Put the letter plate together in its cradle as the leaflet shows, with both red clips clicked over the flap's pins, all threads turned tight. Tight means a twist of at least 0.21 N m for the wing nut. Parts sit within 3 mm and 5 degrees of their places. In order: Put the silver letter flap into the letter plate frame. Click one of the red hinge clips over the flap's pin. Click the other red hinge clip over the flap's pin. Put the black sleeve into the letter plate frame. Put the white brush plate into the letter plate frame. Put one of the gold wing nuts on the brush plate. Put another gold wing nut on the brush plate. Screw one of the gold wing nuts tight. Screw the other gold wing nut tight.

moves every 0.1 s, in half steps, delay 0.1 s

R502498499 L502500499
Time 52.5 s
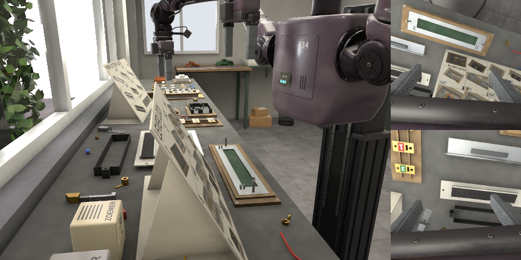C516 R472532526500600500532500405110e539453560 L527509441500600500532500405110e587437386

B498497498
B491488492
B483477483
L507496511 B475466476
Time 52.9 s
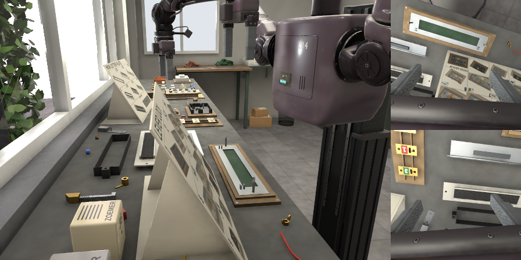C516 R474532530501600501530500405110e541453563 L527510444500600501530500405110e587437388

B468459470
B464454467
B464453466
B465455467
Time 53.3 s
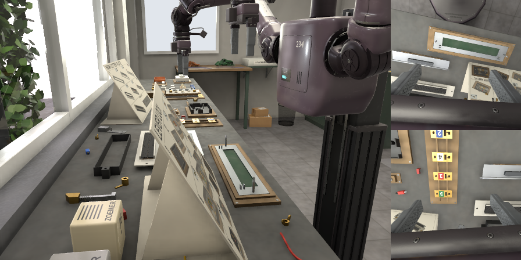C516 R489532566500600500521500402110e557453589 L534509476500600500521500402110e587437410

B468459469
B473466474
B481474481
B489485489
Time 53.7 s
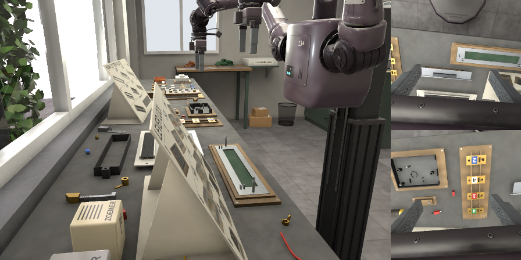C516 R506532596500600499512499401110e576453613 L543509502500600499512499401110e590437433

hold
hold
hold
hold
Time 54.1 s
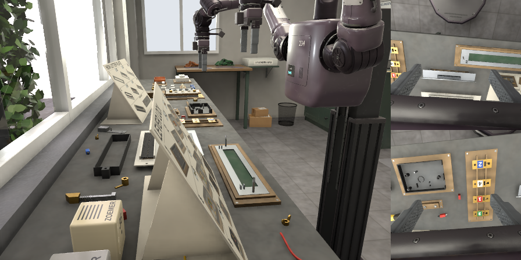C516 R507532598500600500511500401110e580453618 L543509504500600500511500401110e591437437

hold
hold
hold
hold
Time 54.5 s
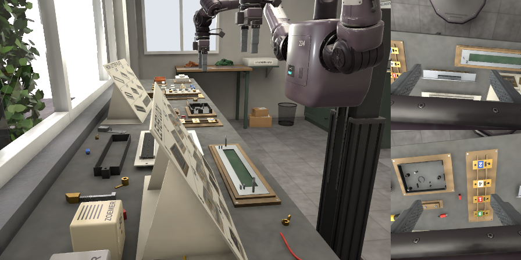C516 R508532599500600500511499401110e581453618 L544509505500600500511500401110e591437438

hold
hold
L494510500500496500460
L484526499500490500460
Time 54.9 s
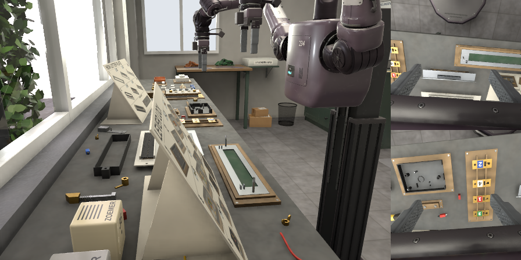C516 R508532599500600500511500401110e581453618 L543509504500600500512500401110e591437438

L463550497500478500460
L447568497500464500500
L438580496500448500460
L437586496501438502460
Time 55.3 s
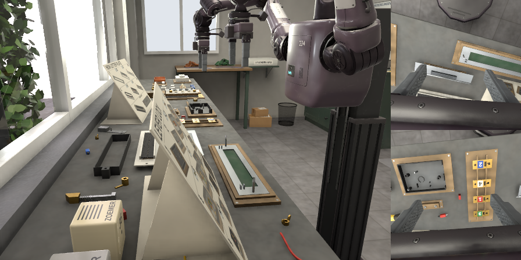C516 R508532599500600500511500401110e581453618 L534522505501600500533499406086e581439440

L437584496501432502463
L438580496499430502500
L438580496499428502500
L438580498501426502500
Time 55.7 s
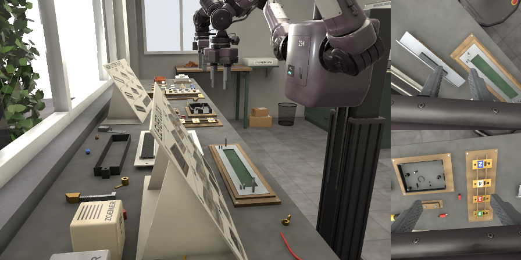C516 R508532599500600500511500401110e581453619 L519541504501600499575499434042e565448443

L437582496501428502500
L438584496501432502500
L440586497501436502500
L442586497499444502500
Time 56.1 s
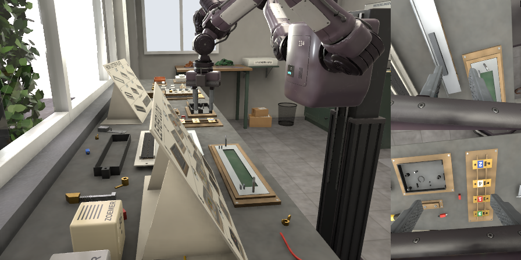C516 R508532599500600500511500401110e581453619 L505559504500600500598500482042e551461446

L453580496500458500500
L470570497501472502500
L486550498501486502500
L498530499
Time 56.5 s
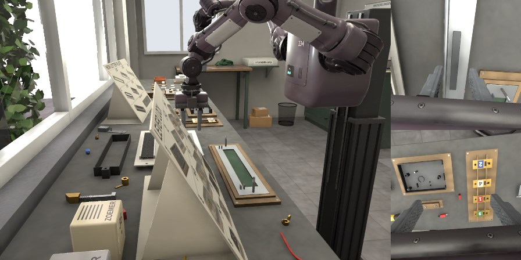C516 R508532599500600500511500401110e581453619 L496577503500600500599500511042e542474450

L501514498
hold
hold
L502498499
hold
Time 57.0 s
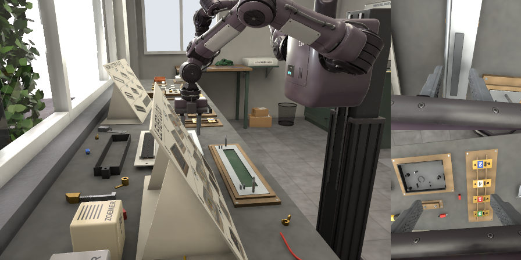C516 R508532599500600500511500401110e581453619 L495580503500600500599500511042e540477451

hold
L505496497
hold
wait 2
L501508496
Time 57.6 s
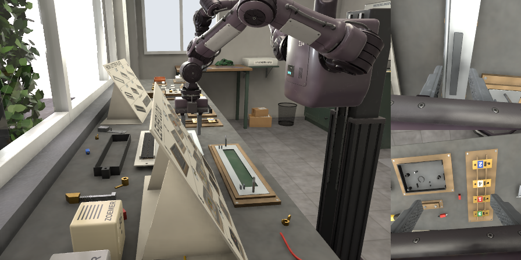C516 R508532599500600500511500401110e581453619 L496579503500600500599500511042e540477450

L501518496
L503522497500498500500
L502520499
L502510499500500500500
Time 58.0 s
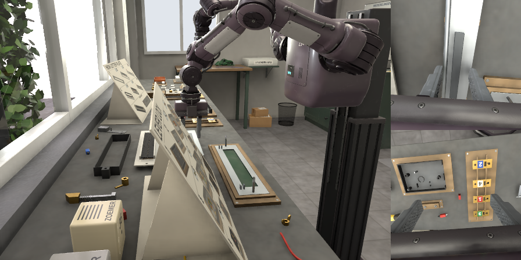C516 R508532599500600500511500401110e581453619 L496583503500600500599500512042e540479450

hold
hold
L502498499500500500465
hold
L502500499
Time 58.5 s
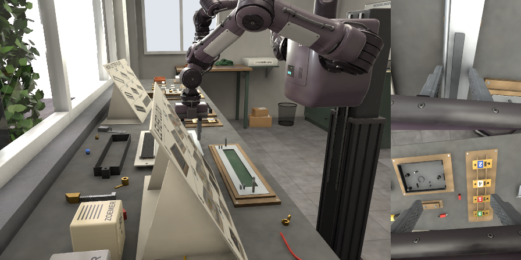C516 R508532599500600500511500401110e581453619 L496584503500600500599500512042e539480451

hold
hold
hold
hold
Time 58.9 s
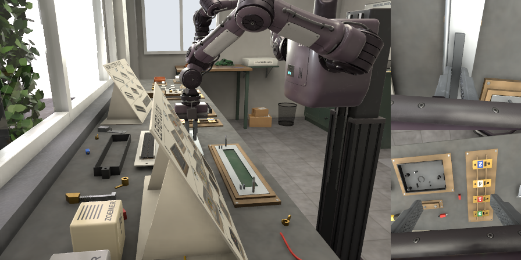C516 R508532599500600500511500401110e581453619 L496584503500600500599500512013e539480451

hold
L502484499
L505466497
L514446488
L527436473
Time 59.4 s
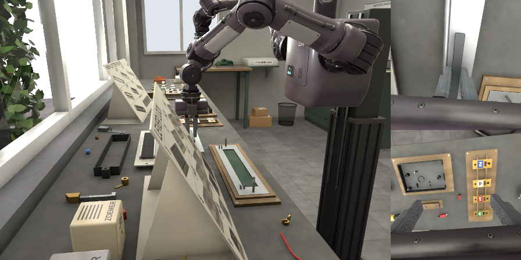C516 R508532599500600500511500401110e581453619 L496580503500600500599500512013e540478450

L550448450e531458445
L569468431e537464425
L572486413e540478414
L563496406e545488413
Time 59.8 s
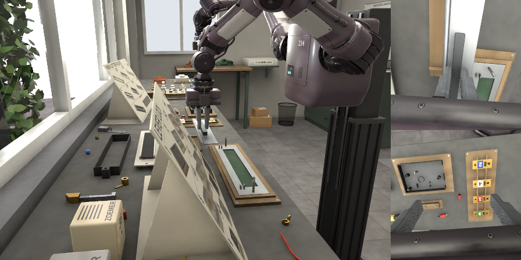C516 R508532599500600500511500401110e581453619 L508570491500600500599500512013e547469437

L541498412
L518498424
L506498445
L500498466e509510478
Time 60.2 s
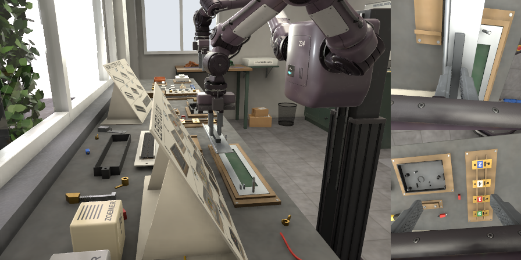C516 R508532599500600500511500401110e581453619 L515570473500600500599500512013e557467421

L501498484e499512489
Le497506497
L502498499
hold
hold
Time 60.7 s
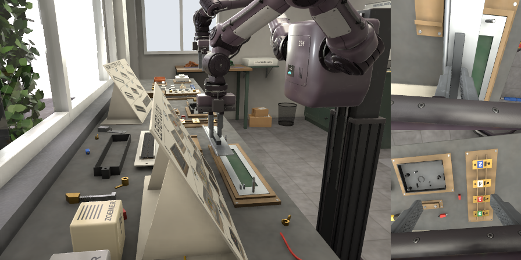C516 R508532599500600500511500401110e581453619 L515570470500600500599500512013e558469417

L510494486
L523490471
L541486447504500501500e544520438
L557484429e564528419
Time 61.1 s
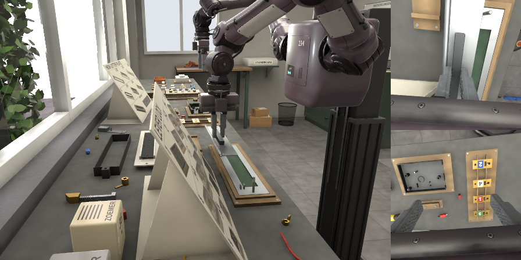C516 R508532599500600500511500401110e581453619 L518569466500600500599500512013e561468414

L556494431504500501500e567524430
L546508445e552520453
L526530468501500498500e519528472
L509546490e490538485
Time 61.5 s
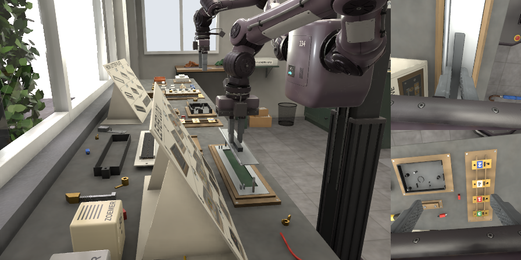C516 R508532598500600500511500401110e581453619 L529570452499600503599501512013e575474399

L501544498e484532491
L500530500e488518497
L502516501501500502500e494508500
L504508501
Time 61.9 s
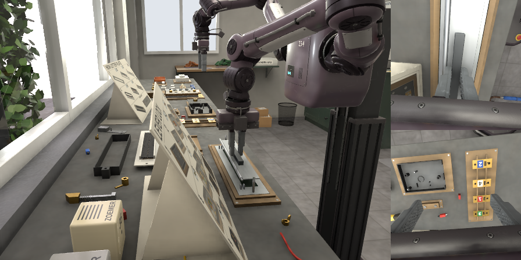C516 R507532599500600500511500401110e581453619 L529579452500600503599500512013e573481397

L504508499502500501500
L502512499e495518496
L501512498e495522494
L501508496e497516497
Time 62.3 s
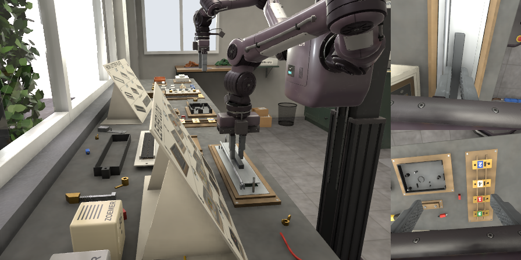C516 R508532599500600500511500401110e581453619 L529581452500600504599500512013e572483396

L504506495498500499500e493508502
L503504497496500501500
L502504499496500501500
L502506501496500499500
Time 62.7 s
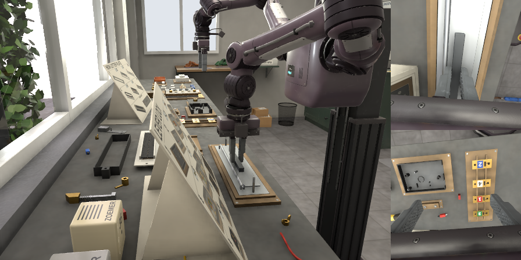C516 R508532599500600500511500401110e581453619 L529583451499600502599500512013e571485395

L501506502
L501504502498500501500
hold
L502502501
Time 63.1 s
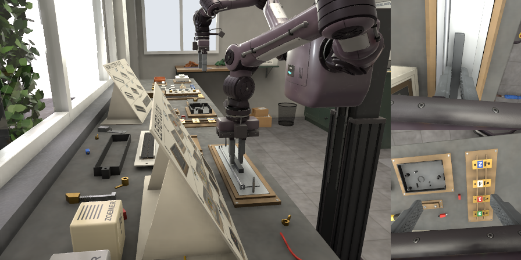C516 R508532599500600500511500401110e581453619 L529584451500600500599500512013e569485397

hold
hold
L502502501500500500514
hold
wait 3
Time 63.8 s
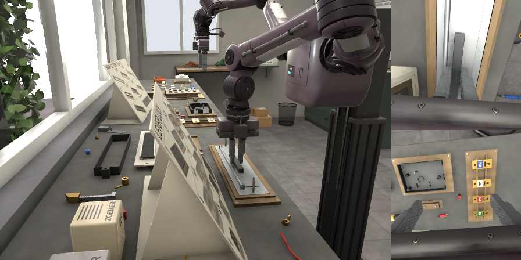C516 R508532599500600500511500401110e581453619 L529584451500600500599500512020e569485397

L502502499
L502492499
L502476499500498500500
L500448500500494500500
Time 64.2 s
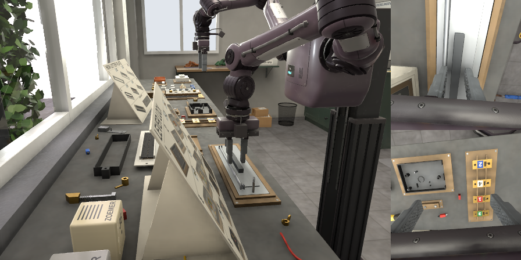C516 R508532599500600500511500401110e581453619 L529583451500600500599500512027e569485397

L494416500500490500500
L481394501500486500500e515452513
L466386502500480500500e510432530
L446390507500474500500e500420550
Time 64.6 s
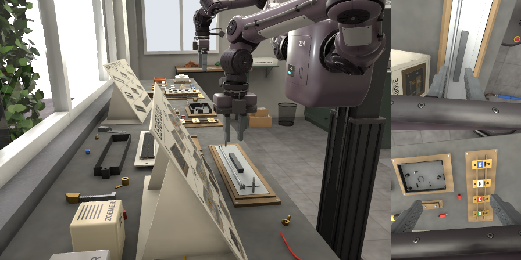C516 R508532598500600500511500401110e581453619 L526564451500600500598500521027e573478397

L424404509500472500500e484424566
L405420509500472500500e466438578
L393440508500470500500e448462583
L385456508500472500500e437482586
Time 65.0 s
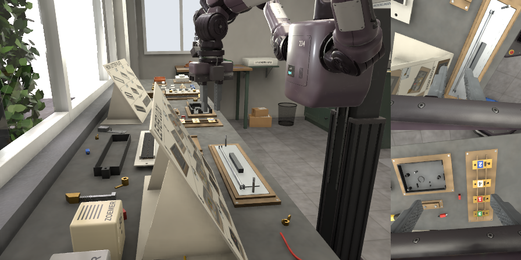C516 R508532599500600500511500401110e581453618 L507544453500600500591500541027e571462410

L381466508499474502500
L389472509499480502500
L406478507499484502500
L430484504501490502500e457514583
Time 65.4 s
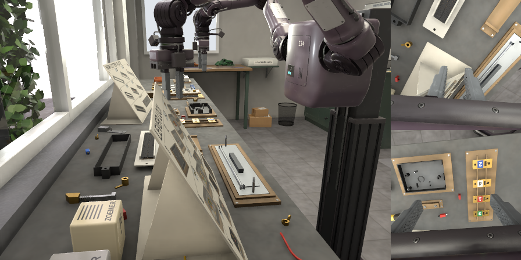C516 R508532599500600500511500401110e581453619 L482537456501600500582500557027e556460430

L456490501501496502500e475508563
L479492500499498502500e485508537
L494496498
hold
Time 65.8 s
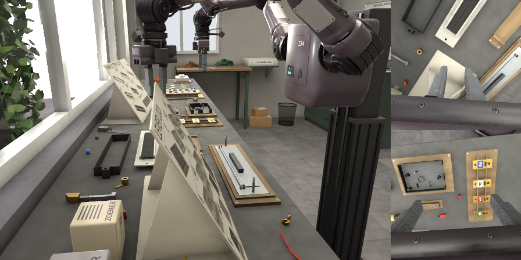C516 R508532599500600500511500401110e581453619 L473534457500600500580500560027e550462444

hold
hold
hold
L505500497
L506502495
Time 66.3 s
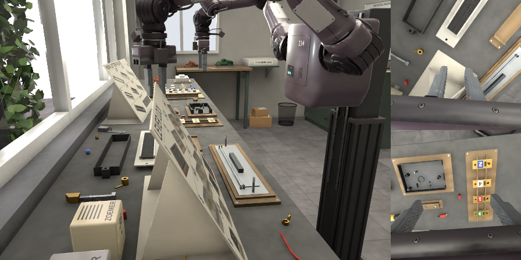C516 R508532599500600500511500401110e581453619 L473535457500600500580500560027e550462444

hold
hold
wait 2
R504498501
R503498503
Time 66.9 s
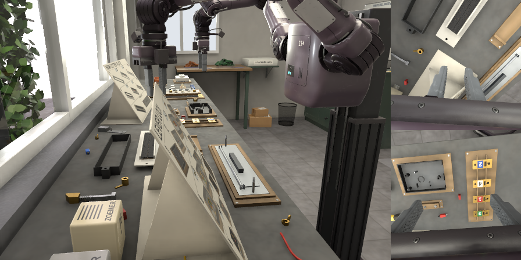C516 R508532599500600500511500401110e581453619 L473535456500600500580500560027e550462444

R504498507498502501500
R506496514497502503500
R508496521496502505500
R509498526494502505500
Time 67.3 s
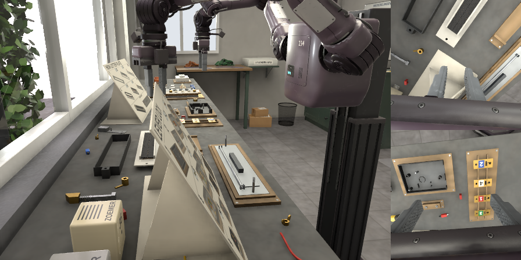C516 R508532601499600498510498401110e583454620 L473535456500600500580500560027e550462444

R510500528493502504500e517510513
R510502530492502506500e521512515
R511504533492502506500
R515508534490502505500
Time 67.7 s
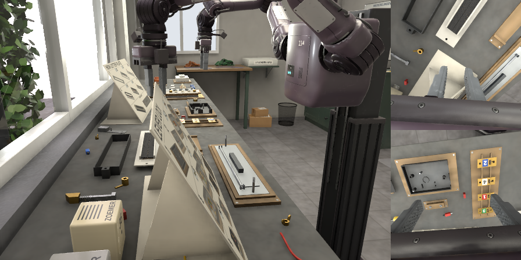C516 R510532608495600493509493401110e588457624 L473535456500600500580500560027e550462443

R515512534488500507500
R516516530488500507500
R515522525488498507500
R515528521485496508500
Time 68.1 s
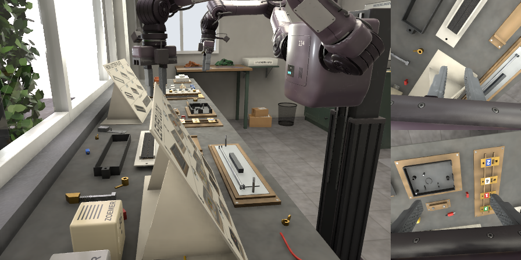C516 R512535615491598484509485402110e595464630 L473535456500600500580500560027e550462443

R512534514483494508500e518554530
R510538507483492508500e512560531
R506542500483490508500e508560528
R503546488483486509500e503560524
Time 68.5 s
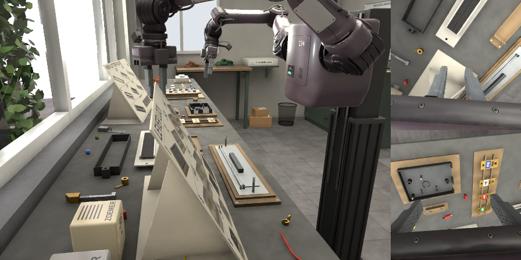C516 R514543619486595471515473405110e600475637 L473535456500600500580500560027e550462444

R501548477483482509500e495566524
R497548468485480510500e484568520
R492548458485478510500e478564517
R488546448486474511500e467560511
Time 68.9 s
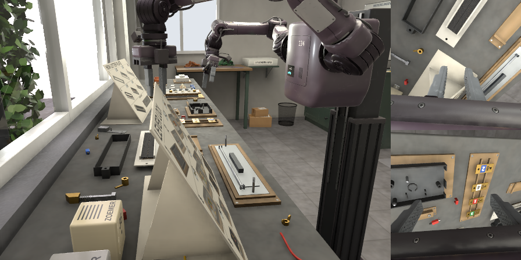C516 R514554615484589456529462412110e601489641 L473535456500600500580500560027e550462444

R484542441488470511500e460556509
R483536437490468512500e455552505
R483532432492468512500e449546502
R481528430494466513500e444538498
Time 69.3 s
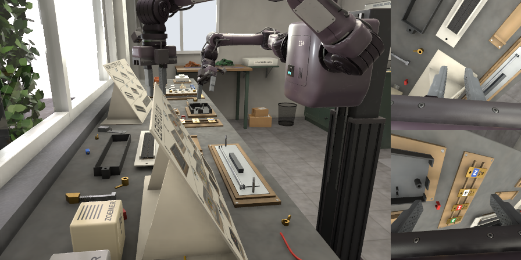C516 R510564603489583445551457425110e594501644 L473535456500600500580500560027e550462444

R481522430498462514500
R485518433500462513500
R483512437502462513500e439516488
R484510443506462516500e439498486 Le494506507
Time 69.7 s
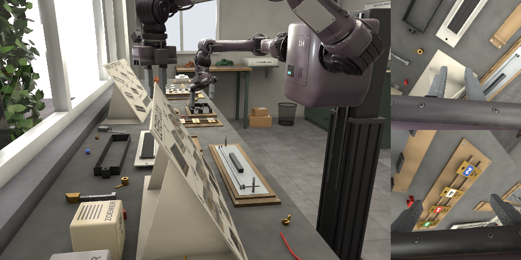C516 R506570587497580441573461444110e582508642 L473535456500600500580500560027e550462443

R485506452509462517500e444484483
R487504461512462516500e442480483
R487500473515466513500e444478477
R489500486517470511500e452470478
